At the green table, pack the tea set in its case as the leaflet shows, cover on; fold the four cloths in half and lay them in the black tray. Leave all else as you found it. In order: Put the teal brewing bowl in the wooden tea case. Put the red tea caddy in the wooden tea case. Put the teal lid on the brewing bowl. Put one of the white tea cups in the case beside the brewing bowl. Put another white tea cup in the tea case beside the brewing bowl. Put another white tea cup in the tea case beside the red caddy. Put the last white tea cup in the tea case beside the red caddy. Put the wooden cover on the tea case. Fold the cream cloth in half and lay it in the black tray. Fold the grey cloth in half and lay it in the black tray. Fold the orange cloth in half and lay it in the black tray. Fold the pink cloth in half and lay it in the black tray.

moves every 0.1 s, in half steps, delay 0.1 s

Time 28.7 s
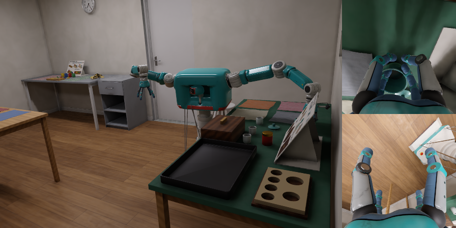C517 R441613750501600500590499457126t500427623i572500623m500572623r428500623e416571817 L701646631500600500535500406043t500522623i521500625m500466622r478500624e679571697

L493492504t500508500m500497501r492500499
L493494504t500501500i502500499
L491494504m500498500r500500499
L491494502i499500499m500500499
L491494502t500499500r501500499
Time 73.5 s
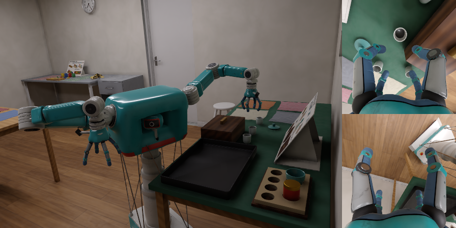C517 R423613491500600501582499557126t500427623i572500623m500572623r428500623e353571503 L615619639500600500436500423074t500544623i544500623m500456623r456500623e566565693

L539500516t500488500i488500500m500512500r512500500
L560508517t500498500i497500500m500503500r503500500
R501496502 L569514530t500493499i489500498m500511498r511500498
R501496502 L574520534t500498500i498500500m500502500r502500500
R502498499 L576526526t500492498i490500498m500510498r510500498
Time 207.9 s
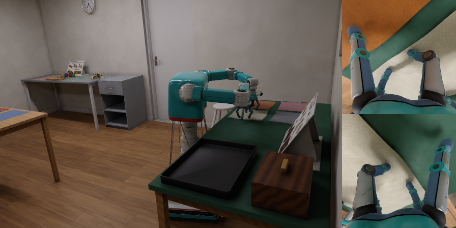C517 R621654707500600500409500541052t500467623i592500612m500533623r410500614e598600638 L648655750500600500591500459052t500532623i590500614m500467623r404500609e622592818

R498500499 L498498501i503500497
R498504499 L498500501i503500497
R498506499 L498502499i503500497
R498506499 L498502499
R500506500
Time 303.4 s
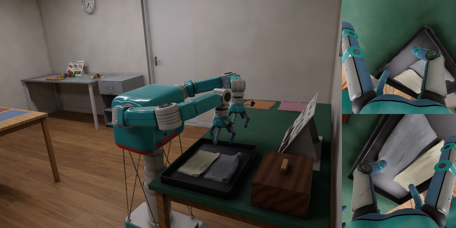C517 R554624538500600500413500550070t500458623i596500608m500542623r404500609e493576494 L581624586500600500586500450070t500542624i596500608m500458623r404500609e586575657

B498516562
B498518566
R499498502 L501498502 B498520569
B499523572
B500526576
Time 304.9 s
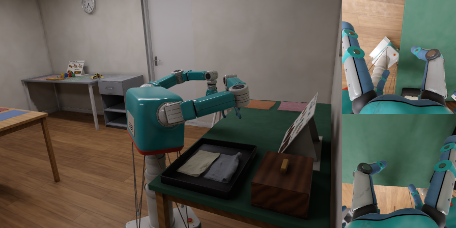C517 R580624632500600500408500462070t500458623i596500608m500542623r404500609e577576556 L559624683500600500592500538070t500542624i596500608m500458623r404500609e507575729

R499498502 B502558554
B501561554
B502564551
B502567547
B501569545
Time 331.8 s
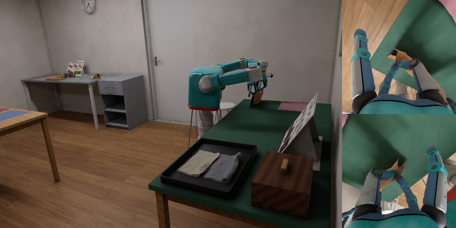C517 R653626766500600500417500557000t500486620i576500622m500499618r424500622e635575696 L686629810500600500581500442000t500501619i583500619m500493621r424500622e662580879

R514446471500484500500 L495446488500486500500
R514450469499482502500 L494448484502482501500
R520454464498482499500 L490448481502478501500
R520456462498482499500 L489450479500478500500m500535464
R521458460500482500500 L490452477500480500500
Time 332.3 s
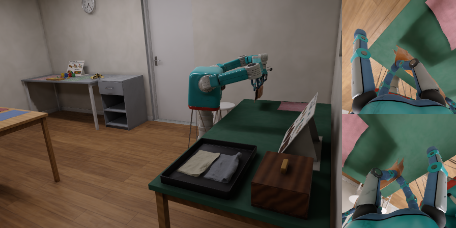C517 R659612757500600500409500541000t500486620i576500622m500499618r424500622e631568690 L684613805500600500591500457000t500500618i583500619m500492621r424500622e662572874

R523464458500484500500 L488456474500480500500
R519474466500488500500 L490464477500484500500
R512482476500492500500 L492474483500490500500
R505490487 L496486493500494500500
hold
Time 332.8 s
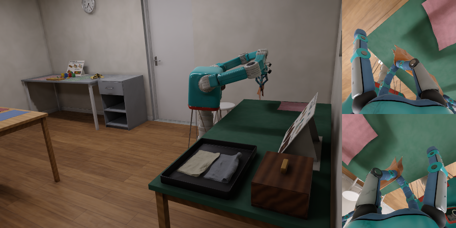C517 R663606749500600500405500531000t500486620i576500622m500499618r424500622e630567686 L682605800500600500595500469000t500500618i583500619m500492621r424500622e663567869

L498498501
hold
hold
hold
hold
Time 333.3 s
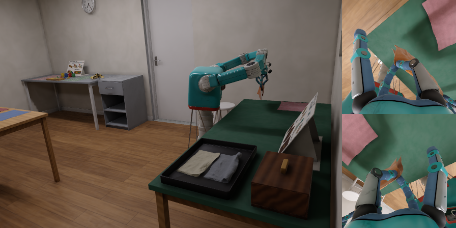C517 R663606749500600500405500531000t500486620i576500622m500499618r424500622e629567686 L682605800500600500595500470000t500500618i583500619m500492621r424500622e663567869

hold
hold
hold
hold
hold
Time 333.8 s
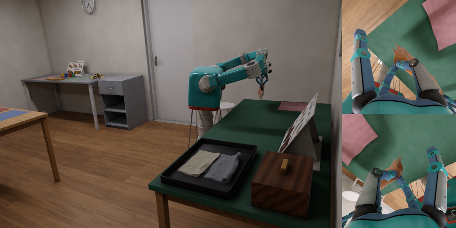C517 R663606749500600500405500531000t500486620i576500622m500499618r424500622e629567686 L682606800500600500595500470000t500500618i583500619m500492621r424500622e663567869

hold
hold
hold
hold
hold
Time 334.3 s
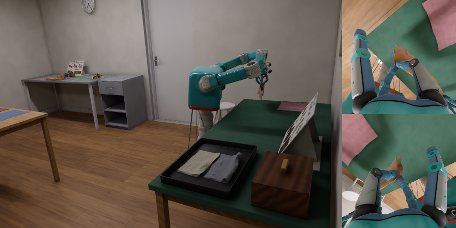C517 R663606749500600500405500531000t500486620i576500622m500499618r424500622e629567686 L682606800500600500595500470000t500500618i583500619m500492621r424500622e663567869

hold
hold
hold
B496500500
B484500500
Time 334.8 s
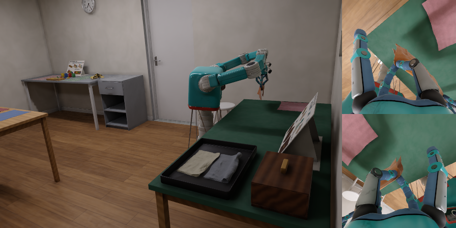C517 R663606749500600500405500531000t500486620i576500622m500499618r424500622e629567686 L682606800500600500595500470000t500500618i583500619m500492621r424500622e663567869

B470500499
R489492503 B465501492
B471502491
B484502491
B495502491
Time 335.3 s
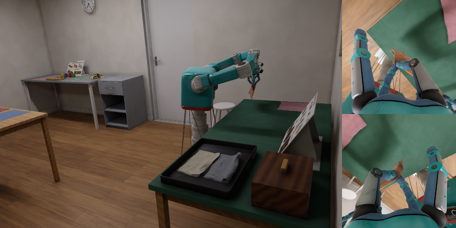C517 R649605752500600500405500530000t500486620i575500622m500500618r424500622e617567690 L667605804500600500596500470000t500500618i583500619m500492621r424500622e648567873

B499502490
B499502487
B499501484
B500500478
L501498498 B500500471
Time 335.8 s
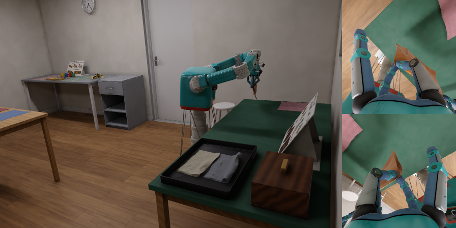C517 R647606747500600500407500536000t500486620i575500622m500499618r424500622e609567686 L668605797500600500594500465000t500500618i583500619m500492621r424500622e652567867

R499498498 B500499466
B499497462
B499496458
B499494452
B499493447
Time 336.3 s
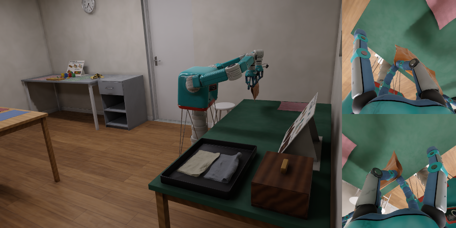C517 R639606734500600500414500550000t500486620i575500622m500500618r424500622e593567679 L668605780500600500587500451000t500500618i583500619m500492621r424500622e664567851

R499498498 L501498498 B499491444
L500498500500502500500 B499489440
B498486438
L500498500 B498484435
B498481429
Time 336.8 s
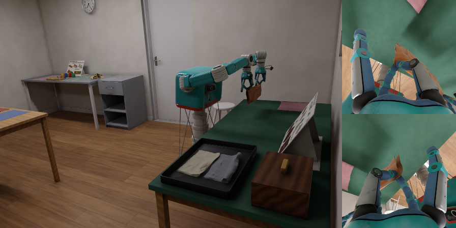C517 R627606718500600500426500567000t500486620i575500622m500500618r424500622e573567674 L665605757500600500574500433000t500500618i583500619m500492621r424500622e674567830

L499498498 B499479427
B499476424
B500473423
B501470420
R499498498 L498498499 B503468417
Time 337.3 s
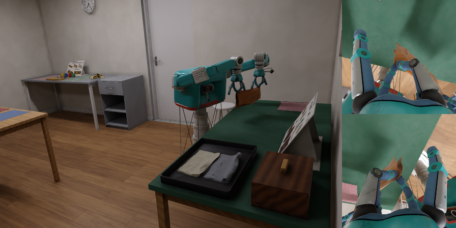C517 R604606701500600500448500585000t500486620i575500622m500500618r424500622e542567674 L652605727500600500552500415000t500500618i583500619m500492621r424500622e682567796

B504465420
B504462429
B504458440
B504455436
B504452436
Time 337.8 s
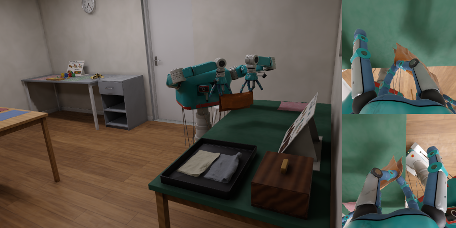C517 R574606687500600500480500598000t500486620i575500622m500500618r424500622e506567684 L628605696500600500520500402000t500500618i583500619m500492621r424500622e679567751

B503450438
B502447443
B502443445
R498498499 B502441447
B502438449
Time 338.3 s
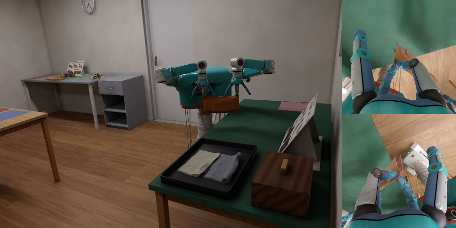C517 R544606683500600500512500599000t500486620i575500622m500500618r424500622e478567702 L598605675500600500489500401000t500500618i583500619m500492621r424500622e663567711

B501435451
B500432454
B500430457
B500427461
L500498500 B500425465
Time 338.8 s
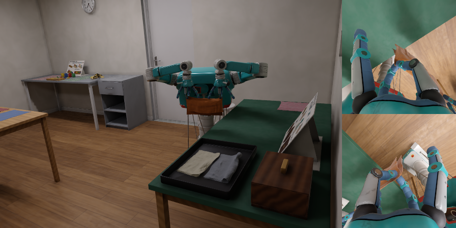C517 R519606686500600500537500593000t500486620i575500622m500500618r424500622e460567722 L569605664500600500463500407000t500500618i583500619m500492621r424500622e641567681

B500422469
B499420473
B498418479
B498416483
B498414488
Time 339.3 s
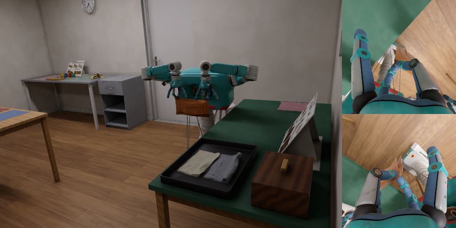C517 R501606691500600500554500584000t500487620i575500622m500500618r424500622e450567738 L546605660500600500446500416000t500500618i583500619m500492621r424500622e620567663

B497413493
B496411498
L505496503 B496410500
R507496504499498502500 B494412480
B495413468
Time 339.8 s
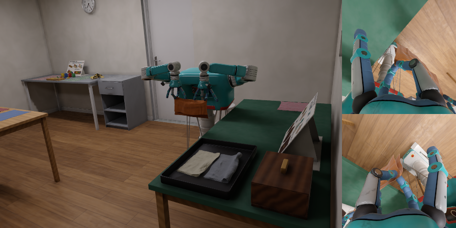C517 R501606692499600500554500584000t500487620i575500622m500500618r424500622e449567741 L546605660500600500446500416000t500500618i583500619m500492621r424500622e617567661

hold
B506411497
R505498497m500470468 B513410521
L507496498500498500500 B517410524
B524411524
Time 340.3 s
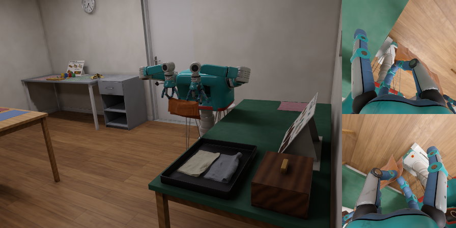C517 R491606693499600500562500579000t500486620i575500622m500500618r424500622e444567748 L532606657500600500438500421000t500500618i583500619m500492621r424500622e604567653

B531411523
B538412523
B544413523
L500498500 B550414523
B556415523
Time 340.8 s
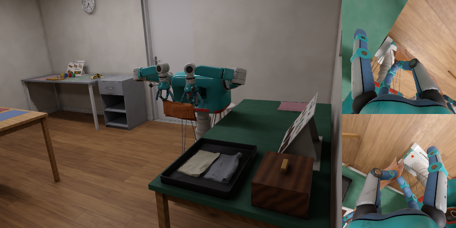C517 R479606676499600500562501579000t500486620i575500622m500499618r424500622e432567729 L521605640500600500439500421000t500500618i583500619m500492621r424500622e592567634

B561416523
B566417523
R500498500 B568418523
B570420523
B573421523
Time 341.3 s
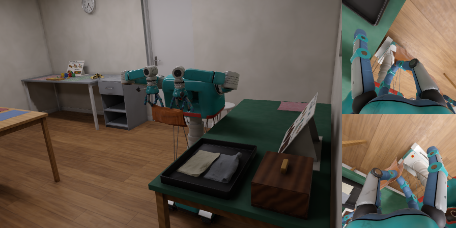C517 R461606647499600500562500579000t500486620i575500622m500499618r424500622e414567700 L502605611500600500439500421000t500500618i583500619m500492621r424500622e573567606

B574422523
B575423523
B576425523
B575426523
B575427523
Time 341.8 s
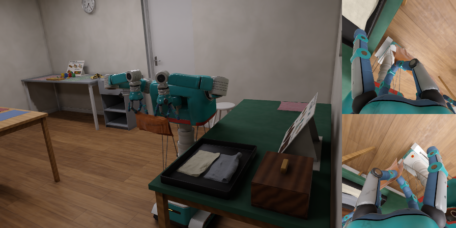C517 R441606617499600500562500579000t500486620i575500622m500499618r424500622e397567674 L483605581500600500438500421000t500500618i583500619m500492621r424500622e556567579

B574428523
B570429523
B568430523
Rm500470467 L503496503 B565432523
B561432523
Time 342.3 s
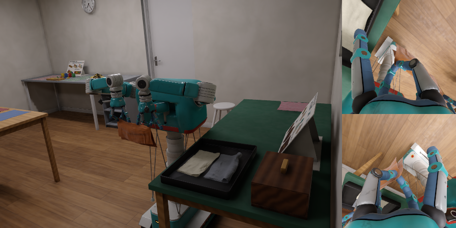C517 R421606586499600500562500579000t500486620i575500622m500499618r424500622e376567642 L462605550500600500438500421000t500500618i583500619m500492621r424500622e536567547

B556433523
B552434523
B546435523
B540435523
R503496503 B535436523
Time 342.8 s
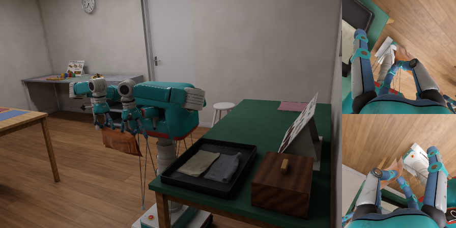C517 R406606563500600500562500578000t500486620i575500622m500499618r424500622e361567619 L448605528500600500438500421000t500500618i583500619m500492621r424500622e520567524

B529436524
B522437524
B515437524
hold
hold
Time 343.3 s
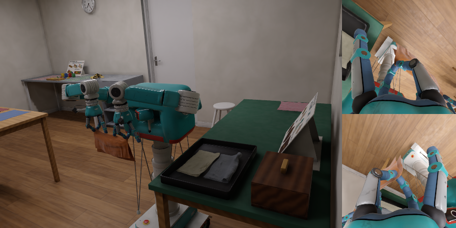C517 R401606554500600500562500579000t500486620i575500622m500499618r424500622e354567608 L442605519500600500439500421000t500500618i583500619m500492621r424500622e513567513

hold
hold
L489498503
hold
L507498496
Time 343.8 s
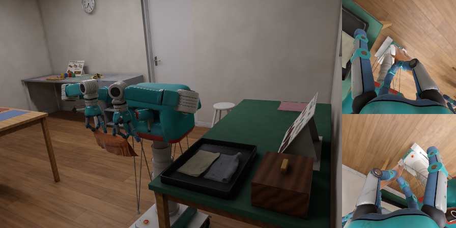C517 R399606555500600500562500578000t500486620i575500622m500500618r424500622e354567608 L440606519500600500438500421000t500500618i583500619m500492621r424500622e513567514

hold
L505494505
R495498503
R496498501 L496498501 B500500502
R505498497500498500500 L505498497
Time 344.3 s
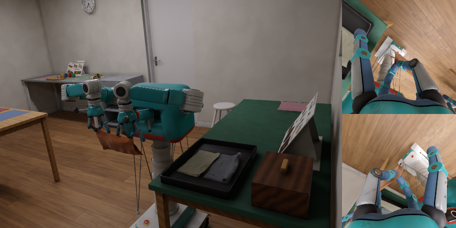C517 R403606552500600500558500582000t500486620i575500622m500499618r424500622e355567603 L446605519501600500443500418000t500500618i583500619m500492621r424500622e519567517

R518494494 L521496499499498502500
R509496498500498500500 L512496501500496500500
R490498508500502500500 L489498503500502500500 B501500507
B501500509
L497496503 B501501515
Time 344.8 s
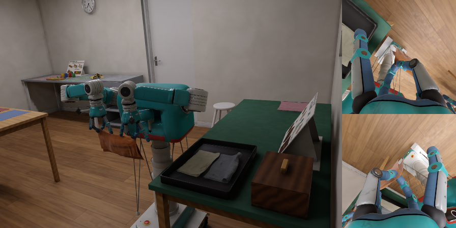C517 R407606550499600500555500584000t500486620i575500622m500499618r424500622e356566599 L451605518500600500445500416000t500500618i583500619m500492621r424500622e523567519

B501501522
R504498501 B501502529
R502498501 B502503536
L502498501 B502505543
L502498499 B502506549
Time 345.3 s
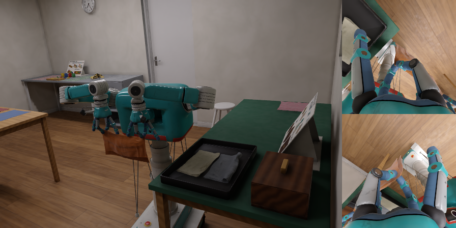C517 R415606544499600500546500589000t500486620i575500622m500499618r424500622e359566589 L462605517500600500454500411000t500500618i583500619m500492621r424500622e532567524

B503508554
R502498501 L502498501500498500500 B504510558
B504512561
B504515563
R500496500 B504518566
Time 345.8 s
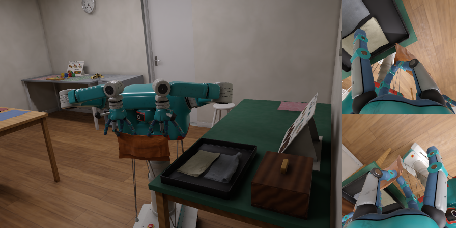C517 R436606533499600500523500597000t500486620i575500622m500499618r424500622e370567564 L489605518500600500477500403000t500500618i583500619m500492621r424500622e554567540

B505520571
L502498501 B507523575
R502498501500498500500 B508526573
B509529565
B508532559
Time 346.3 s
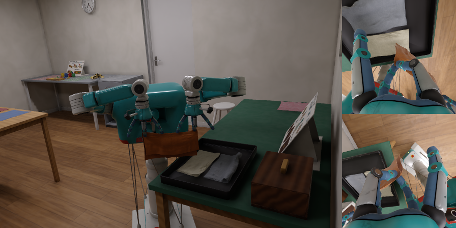C517 R471606526499600500487500599000t500486620i575500622m500499618r424500622e400566530 L525605530500600500513500401000t500499618i583500619m500492621r424500622e579567576

B508535557
B507538555
B507541553
R500498500 B506544549
B506546546
